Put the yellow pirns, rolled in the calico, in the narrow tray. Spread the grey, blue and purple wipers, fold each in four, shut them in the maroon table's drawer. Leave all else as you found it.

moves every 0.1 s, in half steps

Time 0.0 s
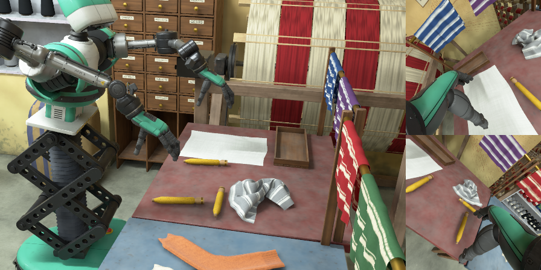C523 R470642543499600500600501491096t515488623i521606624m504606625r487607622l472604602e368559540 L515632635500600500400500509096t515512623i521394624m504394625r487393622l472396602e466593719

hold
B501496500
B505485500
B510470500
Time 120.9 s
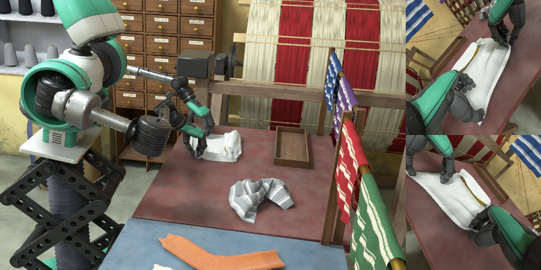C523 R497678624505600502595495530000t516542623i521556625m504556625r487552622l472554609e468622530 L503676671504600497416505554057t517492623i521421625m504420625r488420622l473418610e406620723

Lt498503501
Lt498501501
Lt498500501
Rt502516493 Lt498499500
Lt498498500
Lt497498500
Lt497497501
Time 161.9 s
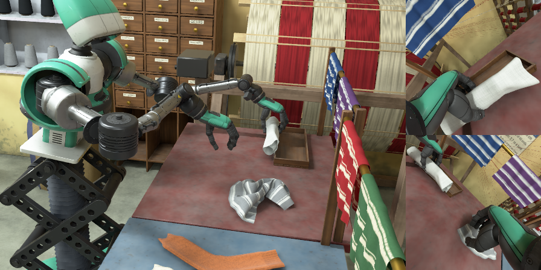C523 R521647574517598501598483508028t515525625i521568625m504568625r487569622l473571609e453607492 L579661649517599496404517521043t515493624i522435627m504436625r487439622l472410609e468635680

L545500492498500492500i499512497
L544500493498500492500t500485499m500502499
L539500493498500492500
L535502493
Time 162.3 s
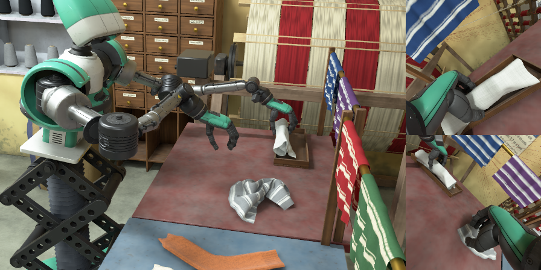C523 R521647574517598501598483508028t515525625i521568625m504568625r487569622l473571609e453607492 L588662647521598495405522521043t515493624i522435627m504436625r487440622l472410609e472631673

L529504496500498496500
L527504495
L520504496
L516502496501500497500
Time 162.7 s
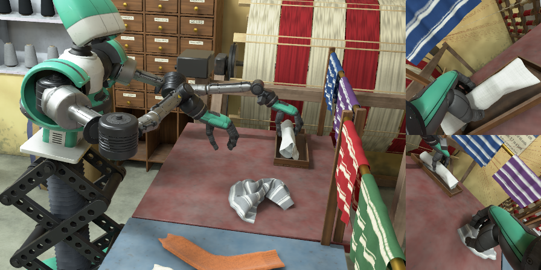C523 R521647574517598501598483508028t515525625i521568625m504568625r487569622l473571609e453607492 L593663646523597495405523520043t515493624i522435627m504436625r487440622l472410609e476627668

L510502497
L507500501
hold
L500498500m500502499
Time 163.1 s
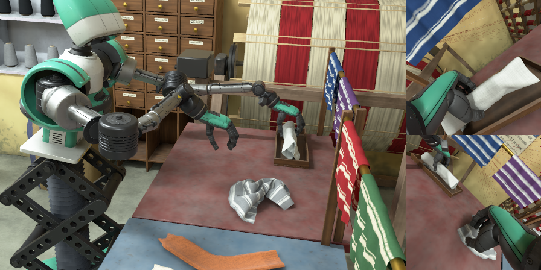C523 R521647574517598501598483508028t515525625i521568625m504568625r487569622l473571609e453607492 L595663646523597495405524520043t515493624i522436627m504436625r487440622l472410609e477625666

Lt501484499
hold
hold
Lt500491499i500507498m500504500
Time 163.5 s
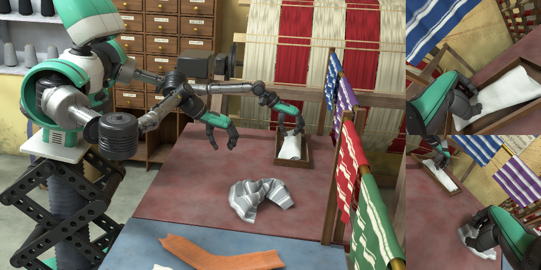C523 R521647574517598501598483508028t515525625i521568625m504568625r487569622l473571609e452607492 L595663646524597495405524520021t516478623i521447624m504438624r487441621l472410609e477626666

Li500505499m500505500
Lt500496500i500504500
Lt499502501i500496502m500499501r500501500l500501500
Lt499498501i500499502m500503501r500505500l500505500
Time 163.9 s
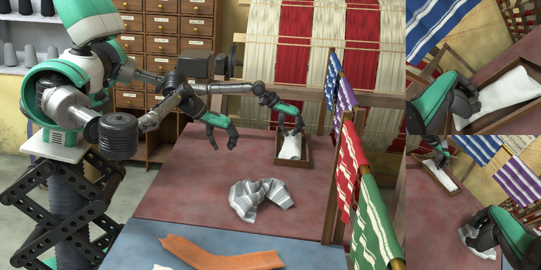C523 R521647574517598501598483508028t515525625i521568625m504568625r487569622l473571609e452607492 L595663646524597495405524520016t515476624i521448625m504441625r487442621l472411609e477626666

Lt499497501
Lm500504500r500505500l500505500
Lt500495500m500505500r500504500l500506500
Lt500495500m500505500l500506500
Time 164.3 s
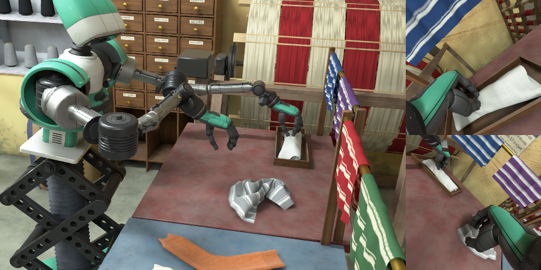C523 R521647574517598501598483508028t515525625i521568625m504568625r487569622l473571609e452607492 L594663646524597495405524520008t515471624i521449625m504447625r487448622l472418609e477626666

Lt500495500l501505500
Lt500495500i500504499m500505500r500505500l501506500
Rt500499499i500502500m500502500r500502500l500502500 Lt500497500i500498500m500495500r500495500l500517500
R500498496t500493499i500508500m500507500r500508500l500507500 L498496501t500504500i500486500m500486500r501489500l500511500
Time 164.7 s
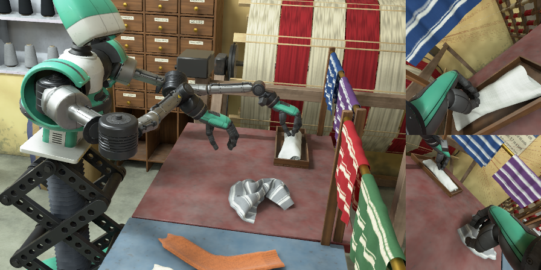C523 R521647574517598501598483508029t515525624i521569625m504569625r487570622l473572609e452607492 L594663646524597495405524520002t515466624i521450625m504448625r487448621l472431609e477626666

R502498490t500488499i500513500m500513500r500511500l500512500 L497492499t500510500i500482501m500481500r500481501l500501500
R506498477501498502500t500488500i500512500m500512500r500512500l501509500 L494484501r500488500
R509500466l500506500 L490476498t500499500i500498500m500499500r500498500l500502500
R510500451499496503500l500504500 L481464494t500501500i500497500m500499500r500497499l501500500
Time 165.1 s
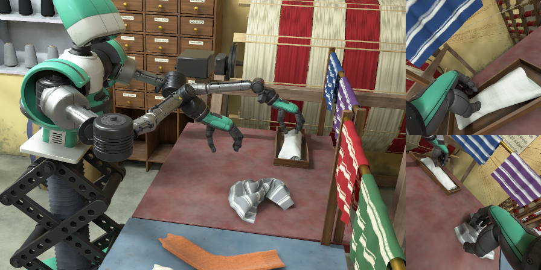C523 R522647568516599502598484509055t515512624i521582625m504582625r487582622l473583609e450607490 L593660646523597495405524520023t515473624i521435626m504434625r488435622l472431609e476626668

R513498443499496503500 L472454486500498500500t500506500i500492499m500494500r500492500l500495500
R513498436499496503500 L463448477499496503500t500514500i500485500m500486500r500487500l500486500
R515498435499496503500 L457448471500496504500t500515500i500485500m500486500r500488500l500488500e489508526
R516500432499496503500e465488473 L449456452500496504500m500490500r500490500
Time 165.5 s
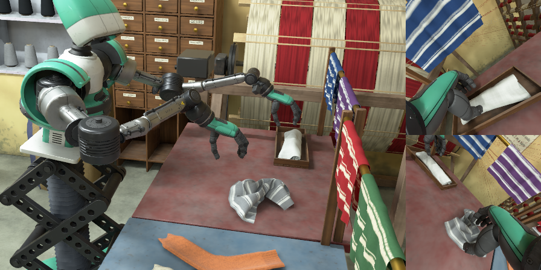C523 R525647556514599501598486512056t515511624i521582625m504582625r487583622l473585609e443606484 L585649641523597496404523518050t515486625i521420626m504421625r487422622l472419609e474629673

R516498432500496504500 L440468435500494504500l500495500
R516498432500494504500 L435482417501490506500
R516500432 L433492409501488506500
R517500434499496503500 L432498403499490507500
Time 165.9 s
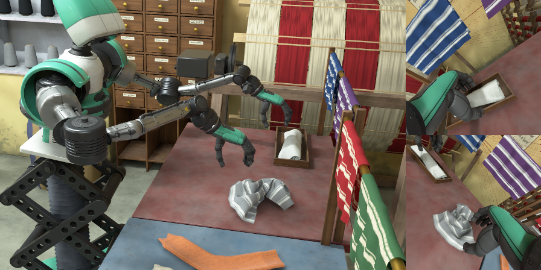C523 R528647542512599502598488515056t515511624i521582625m504582625r487583622l473585609e436604479 L572646625520598498403520511056t515489624i521418626m504418625r487418622l472415610e472634672

R515500435499496503500 L429500402499490507500
R515502440499494503500 L430500403500490509500
R515508442499494503500 L429500402502490508500
R517512450499496503500 L431498401501490506500
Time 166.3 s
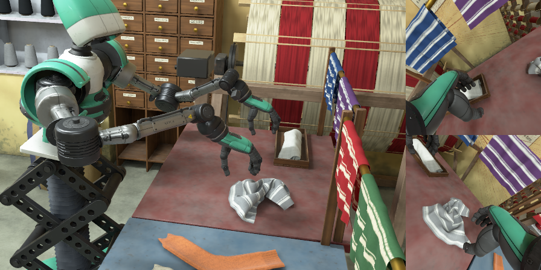C523 R531649530509600501598491519056t515511624i521582625m504582625r487583622l473585609e432604477 L558646605515599499401515504056t515489624i521418626m504418625r487418622l472415610e471638664

R515518456499496503500 L432500403501488506500e505502445
R513522466499496503500 L430500403501488506500e511486453
R513526473499496503500 L431498405501490506500e512482450
R513528482 L437504411499490507500e507490442
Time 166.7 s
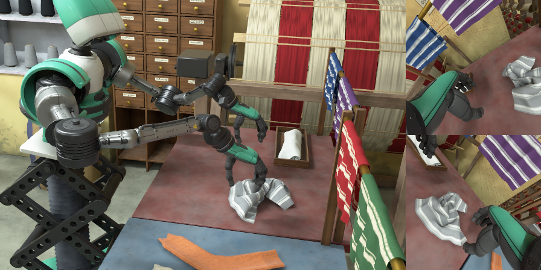C523 R534653523507600501597493522056t515511624i521582625m504582625r487583622l473585609e432605477 L544646586512599500401512496056t515489624i521418626m504418625r487418622l472415610e473636654

R512528484499498503500 L445512418499490507500
R511528487499496503500 L458524434501490506500
R510526490 L470532452501492506500
R509524491 L484536470499494507500
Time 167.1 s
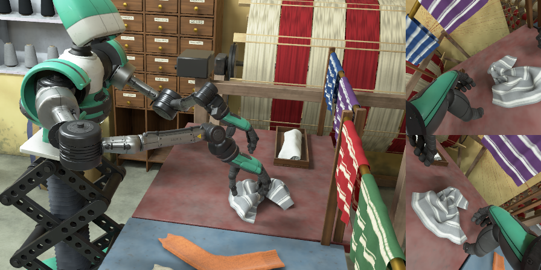C523 R536659521505600501597495524056t515511624i521582625m504582625r487583622l473585609e433607478 L536652574507600501401507490056t515489624i521418626m504418625r487418622l472415610e472637643

R507518492500498500500 L492534481500494504500
R504512495 L497524490499496503500
R503508496 L497514495
L499506498
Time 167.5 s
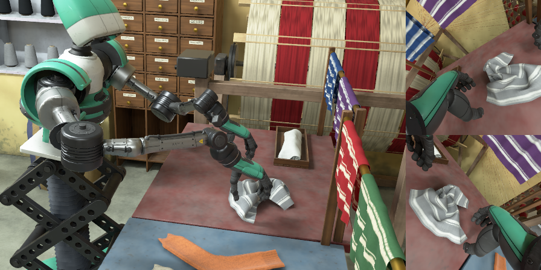C523 R537662520505600501597495525056t515511624i521582625m504582625r487583622l473585609e434608479 L535656572505600501401505488056t515489624i521418626m504418625r487418622l472415610e471638641

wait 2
R500500500
hold
L500500500
R500502500 L502504499500498500500
R500508500 L504510498
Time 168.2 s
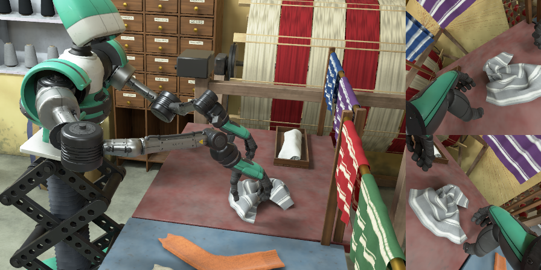C523 R537662520505600501597495525056t515511624i521582625m504582625r487583622l473585609e434608479 L535657572505600501401505487056t515489624i521418626m504418625r487418622l472415610e471638640

R500518500e503498501 L505520497
R498524501 L509530495500498500500
R500530500 L512538493500496500500e498500496
R500534500 L511540492e504492500
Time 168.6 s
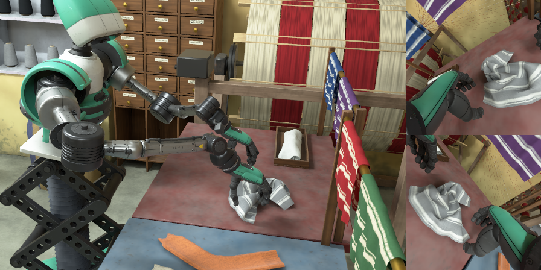C523 R537667520505600501597494525056t515511624i521582625m504582625r487583622l473585609e434608479 L537663571505600501401505486056t515489624i521418626m504418625r487418622l472415610e470639639

R500532500 L512540493499498498500e505492502
R498528501 L509538495500498500500e500498500
R498522501 L505532497500498500500
R500520500 L502526499
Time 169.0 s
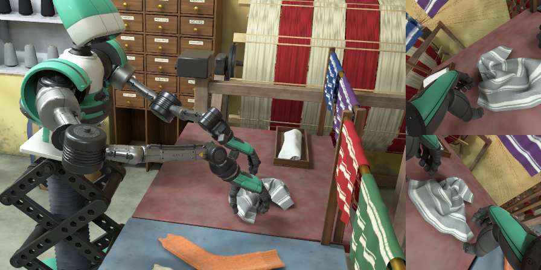C523 R537673520505600501597495525056t515511624i521582625m504582625r487583622l473585609e435610479 L539670569505600501401505484056t515489624i521418626m504418625r487418622l472415610e470638639

R500518500 L500522500
R499516498 L500518500
R500516500 L500516500
R500514500 L500514500
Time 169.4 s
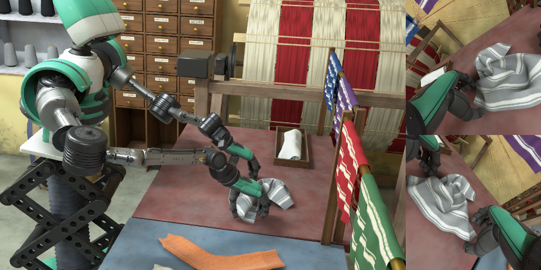C523 R537676519505600501597495525056t515511624i521582625m504582625r487583622l473585609e435611480 L539674569505600501401505484056t515489624i521418626m504418625r487418622l472415610e469640639

R498512501 L500512500
R500508500 L500508500
L498506501
R500506500 L500508500
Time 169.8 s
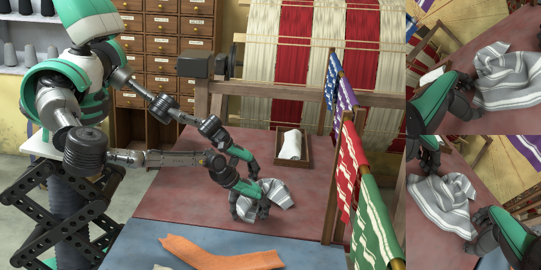C523 R537677520505600501597494525056t514511624i521582625m504582625r487583622l473585609e436612480 L539676569505600501401505484056t515488624i521418626m504418625r487418622l472415610e469640639

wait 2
Rt501500500
hold
Rt501502500i500498500m500498500r500498500l500498500 Lt501498500i500502500m500502500r500502500l500501500
Rt501504500m500499500l500497500 Lt501495500m500501500r500506500l500506500
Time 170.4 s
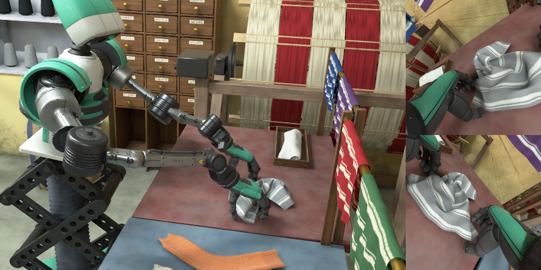C523 R537677520505600501597495525055t514512624i521581625m504582625r487582622l473584609e436612480 L539676569504600501401504484055t515488624i521419626m504419625r487418622l472416610e469640639

Rt501509500i500496500m500498500r500498500 Lt501490500i500504500m500502500
R500506500500500500500t501514499i500494500m500497500 Lt501487499i500505499m500503499l500505500
Rt501510500i500496500m500498500r500497500l500497500 Lt501486498i500505499r500502500
Rt501510499i500495500m500496500l500498500 Lt501487498i500505499m500504499r500502500l500503500
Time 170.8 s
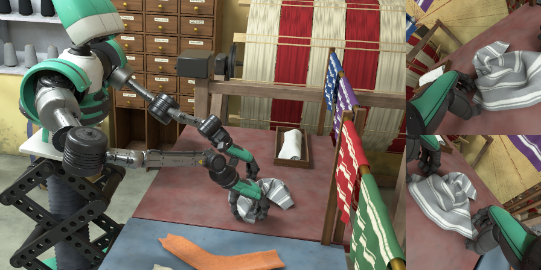C523 R537678520505600501597495525042t515520624i521576625m504579625r487580622l473581609e436612480 L539676569504600501401504484040t515478623i521424625m504422624r487424622l472422610e469640639

Rt500505500r500492500l500493500 Lt501491499i500504500m500504500r500504500l500504500
Rt501508499i500496500m500496500r500493500l500494500 Lt501494500i500504500m500504500r500504500
Ri500497500m500497500r500493500l500493500 Lt500495500i500503500m500503500r500504500l500503500
Rt501507499i500496500m500496500r500496500l500496500 Lt500494500i500504500m500504500r500504500l500504500
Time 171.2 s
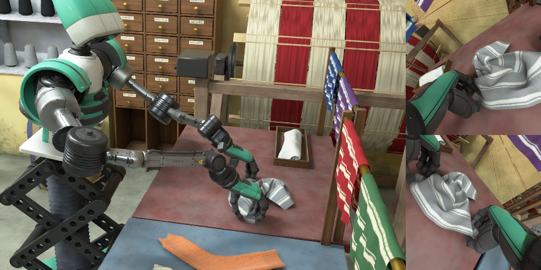C523 R537678520505600501597495525032t516526623i521572625m504575625r487572622l472574609e436612480 L539676569505600501401505484030t515472623i521429625m504426624r488428622l472426610e469640639

Rt500506499i500496499m500496499r500496500l500496500
Rt500504500m500497500r500497500l500497500 Lt500494499i500503500m500504500r500503500l500504500
Rt500505499i500496499m500497499r500497500l500497500 Lt501494499i500503500m500503500r500503500l501504500
Rt500502500i500498500m500498500 Li500504500m500503500r500504500
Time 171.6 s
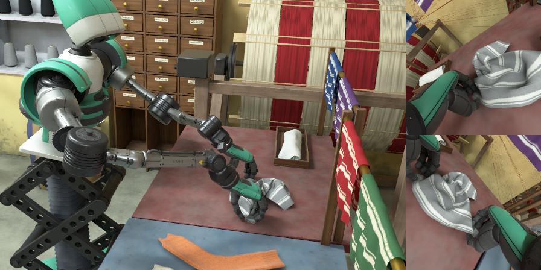C523 R537678520505600501597495525023t516531623i521567624m504571624r487568622l472570609e436612480 L539676569505600501401505484021t516467622i521432625m504430624r488432622l472431610e469640639

Rt500505499i500497500m500497500r500498500l500498500 Lt500496499m500503500l500503500
Rt500504499r500498500l500498500 Lt500497499i500504499m500503500r500503500l500503500
Rt500505499i500497500m500497500r500498500l500497500 Lt500497499m500503500r500503500
Rr500497500 Lt500497500i500503499l500502500
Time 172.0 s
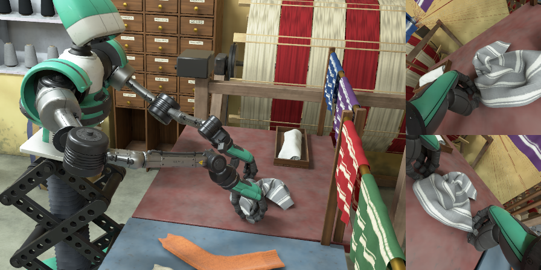C523 R537678520505600501597495525015t516536622i521564624m504568624r487565622l472567609e436612480 L539676569505600501401505484013t516463621i521436624m504434624r488436622l472434610e469640639

Rt500503500i500498500m500498500l500498500 Li500502500
R500500500i500498500m500498500r500497500l500498500 Li500502500m500501500r500501500l500501500
Rt500502500i500498500m500498500l500498500 Lt500498500i500502500m500502500r500502500l500502500
Rt500502500i500497500m500498500r500498500l500498500 Li500502500
Rt500502500m500498500r500498500l500498500 Lt500498500i500502500m500502500l500502500
Rt500502500i500497500m500498500l500498500 Lt500498500i500503500m500502500r500502500l500502500
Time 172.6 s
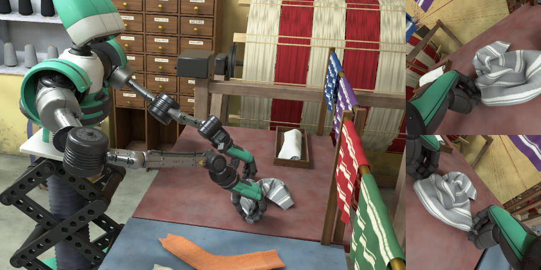C523 R537678520505600501597495525008t516539622i521561624m504564624r487561622l472564609e436612480 L539676569505600501401505484008t516460622i521438624m504437624r488439622l472437610e469640639

Rt500503500m500498500r500498500l500498500 L498502501
Ri500497500m500498500r500498500l500498500 Lt500498500i500503500m500502500r500502500l500502500
Rt500503499i500497499m500498500r500498500l500498500 Lt500498500m500502500r500502500
Rt500503499i499496499m500497500r500498500l500497500 Li500502500l500502500
Rt500503499r500498500 Lt500497499i500503500m500502500r500502500
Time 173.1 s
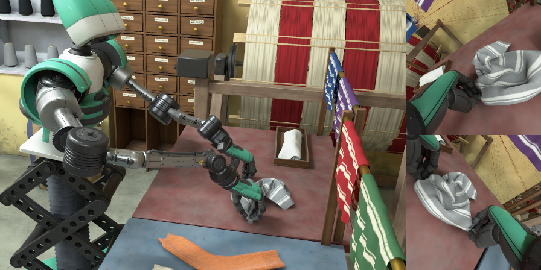C523 R537678520505600501597495525003t516542621i521558624m504561624r487559622l472561609e436612480 L539676569505600501401505484003t516458622i521441624m504439624r488441622l472439610e469640639

Lm500502500r500502500l500502500
Rt500502500m500499500r500498500 Lt500497499
Ri500498500m500499500l500499500 Li500502500m500502500r500502500l500502500
Rt500503500
Rt500503499i500497499m500498500r500499500l500499500 Lt500498500
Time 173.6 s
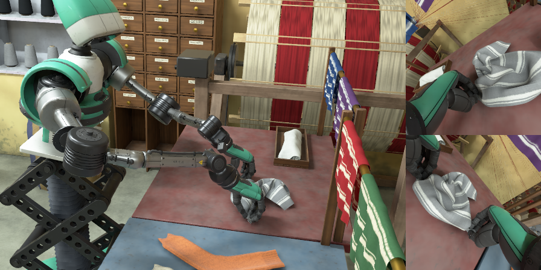C523 R537678520505600501597495525001t516542622i520558624m504559625r487556622l472558609e436612480 L539676569505600501401505484000t516455621i521443624m504442624r488444622l472442610e469640639

Rt500504499i500496499r500499500l501498500 Li500502499m500501500r500501500l501501500
Rm500498500r500498500 Li500503499r500501500l501502500
L500502500t500498499m500502499
R500500500m500498500l500499500 L500500500r500501500
R500496500t500505498m500498499 L500498500m500501500
R500492500 L500494500
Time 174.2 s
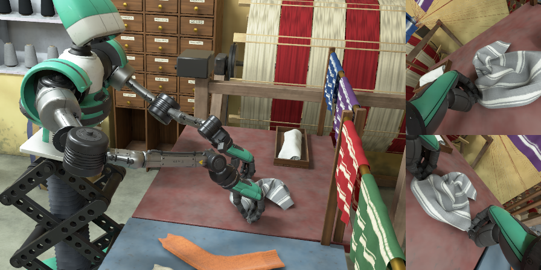C523 R537678520505600501597495525000t516542622i521557625m504558625r487554622l473556609e436612480 L539676569505600501401505484000t516455621i521444624m504444624r488446622l473444610e469640639

R500486500 L500488500
R500482500i500495499 L500482500
R498476501501502497500 L499478503501500497500
R496472500501506497500 L497474504500502496500t499507503i500499501m500501501r500503500l500503500
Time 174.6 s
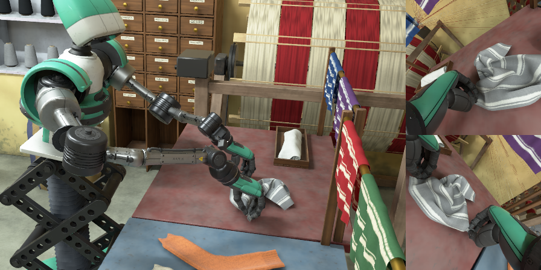C523 R537675520506600501597494525000t516543622i521557625m504557624r487554622l473556609e435611480 L539673569506600501401506484000t516455621i521444624m504444624r488446622l473444610e469640639

R493468499500508496500m500499500r500499500 L497470506500502496500t499505503i500501501m500503501r500505500l500506500
R491466500502508495500l500499500 L497468506502502495500t499503503i500502501m500504501r500505500
R492466502501508493500 L497468506502502495500t500499501i500504500m500505500r500501500l500501499
R491468500501510493500 L494470506501502493500t500497500i500505500
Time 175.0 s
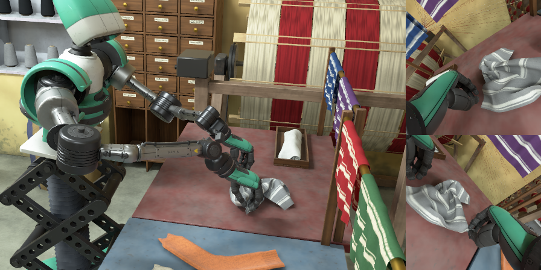C523 R536668520510600501598490519000t516542622i521557625m504557624r487553622l472555609e432609478 L539667571509600502402510486000t515459624i521445625m504448626r488451622l473450609e470639641

R494474501502508495500 L496476505500502496500i500501499m500501499
L497488504501502497500t501493498i499503499m500502499
Lt501489496i499505498m500503499
Lt501489496
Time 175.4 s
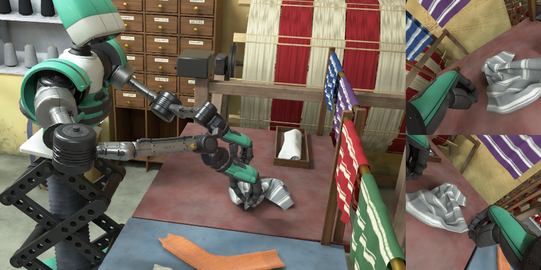C523 R535665520512599502598488515000t516542622i521557625m504557624r487553622l472555609e430609477 L538664571512599502402512487000t515457624i521447625m504449625r488449622l473448609e471639643

L500500500t501497499i500502499m500501500
Li500502499
Lr500499500l500499501
L497498499500502500500t500505500i500496500m500494500r500493501l499493501
L497500499500506500500t500516501i500491500m500487501r499483501l499486501
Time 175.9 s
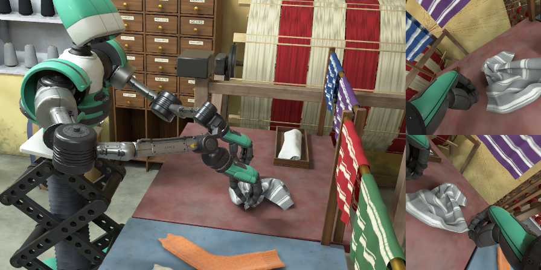C523 R535665520512599502598488515000t516542622i521557625m504557624r487553622l472555609e430609477 L538664571512599502402512488000t515458624i521445625m504447625r487446622l472444610e471639643

L495500496501510502500t501519501i500477501m500476501r500480500l499480500
L494500494499516503500t500520500i500483500m501483500l500486500
L493498490499522503500i500489500m501488499r501492499l501491499
L491502491499524503500m500496499r500495499l501494499
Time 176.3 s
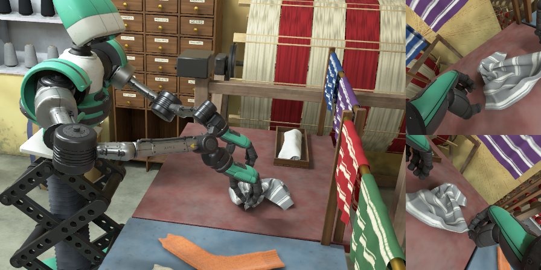C523 R535665520512599502598488515000t516542622i521557625m504557624r487553622l472555609e430609477 L537664570511599500401511500038t515480624i521426625m504427625r488428622l472427609e470640645

L490502490500526504500t500502500
L489500488500528504500r500498500
L489498488499528503500
L490500490499528503500
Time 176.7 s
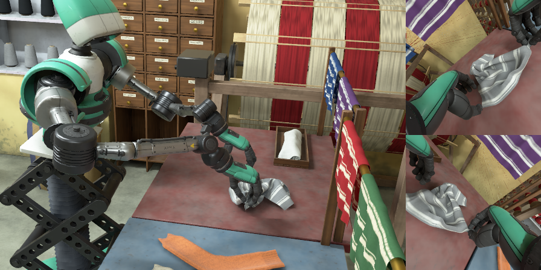C523 R535665520512599502598488515000t516542622i521557625m504557624r487553622l472555609e430609477 L534664567508600499402508519040t515481624i521426626m504425625r488425622l472423609e470640647

L490500490500528504500
L490500490500526504500
L491500491499522503500
L493500495499518503500
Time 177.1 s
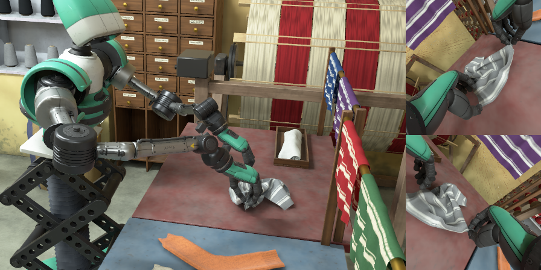C523 R535665520512599502598488515000t516542622i521557625m504557624r487553622l472555609e430609477 L532664565506600498407506536040t515481624i521426626m504425625r488425622l472423609e470640649

L495500496501512502500
L498500496501506502500
L499502498500504500500
L500504500
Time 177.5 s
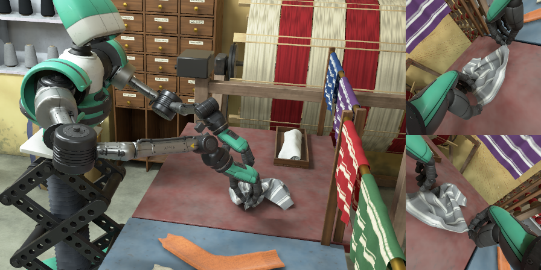C523 R535665520512599502598488515000t516542622i521557625m504557624r487553622l472555609e430609477 L532665565505600498409505540040t515481624i521426626m504425625r488425622l472423609e471640650

L498508501
L500510500
L500514500
L500518500
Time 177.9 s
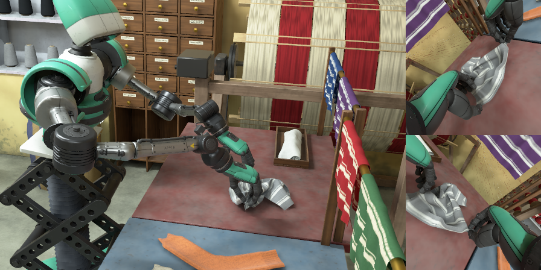C523 R535665520512599502598488515000t516542622i521557625m504557624r487553622l472555609e430609477 L532667565505600498409505540040t515481624i521426626m504425625r488425622l472423609e470641650

L500522500
L501522502
L501520502e500502504
L502520499
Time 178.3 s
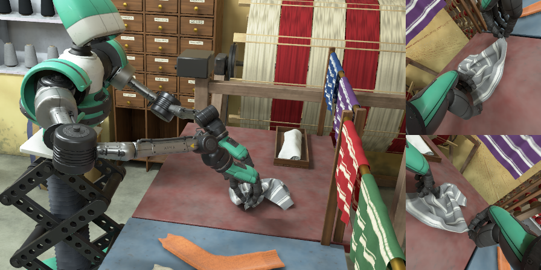C523 R535665520512599502598488515000t516542622i521557625m504557624r487553622l472555609e430609477 L532672565505600498409505540040t515481624i521426626m504425625r488425622l472423609e469642651

L502520499
L500520500
L501516502
L500512500
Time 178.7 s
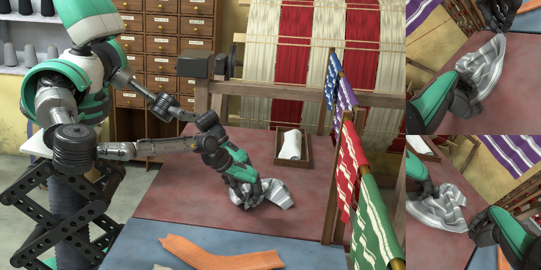C523 R535665520512599502598488515000t516542622i521557625m504557624r487553622l472555609e430609477 L533675565505600498409505540040t515481624i521426626m504426625r488425622l472423609e469643651

L500508500
hold
L500506500
hold
hold
